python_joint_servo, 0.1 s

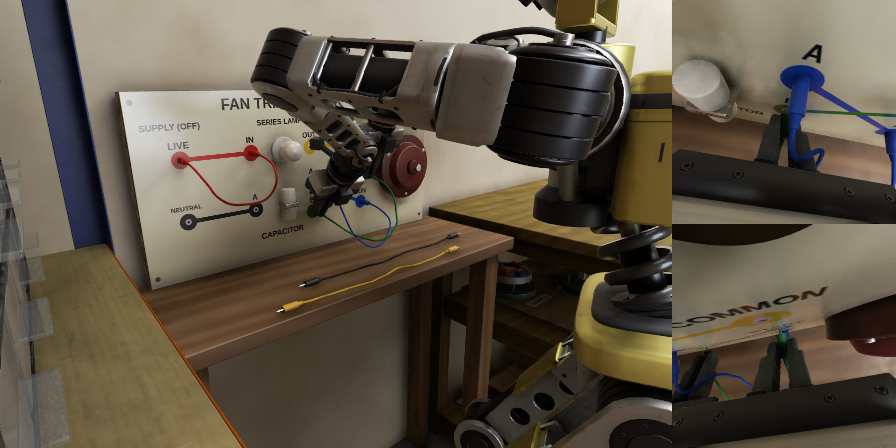R joints 120 48 -120 113 -99 73 -95, 484 -233 164, 39 -15 -91, -35 -94 1, 11. L joints 101 0 -117 87 -127 52 -91, 535 -101 98, 65 -24 -72, -35 -94 0, 11. Torso joints 347. Base. Camera -12 644 329, 54 -80 -28, -83 -55 -3
right.servo_j([2.093, 0.830, -2.102, 1.972, -1.736, 1.272, -1.656])
right.gripper.move(0.011)
left.servo_j([1.760, 0.004, -2.035, 1.526, -2.212, 0.910, -1.591])
left.gripper.move(0.011)
torso.move(0.347)
base.move(0.000, 0.000, 0.000)

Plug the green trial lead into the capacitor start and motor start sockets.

right.servo_j([2.075, 0.823, -2.103, 1.925, -1.748, 1.249, -1.686])
right.gripper.move(0.000)
left.servo_j([1.744, -0.017, -2.036, 1.458, -2.201, 0.886, -1.625])
left.gripper.move(0.000)
